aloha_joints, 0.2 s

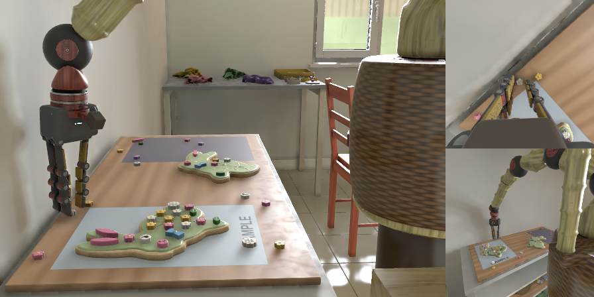R joints -34 58 23 54 -2 40 54, 667 424 44, 7 2 -100, -31 -95 -4, 26. Torso joints 368. Base. Camera 118 1092 353, 33 -91 -25, -94 -34 -1
[-0.596, 1.014, 0.404, 0.941, -0.038, 0.706, 0.940, 0.20, 0.368, 0.000, 0.000, 0.000]

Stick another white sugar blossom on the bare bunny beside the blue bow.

[-0.596, 1.029, 0.403, 0.932, -0.038, 0.702, 0.936, 0.09, 0.368, 0.000, 0.000, 0.000]
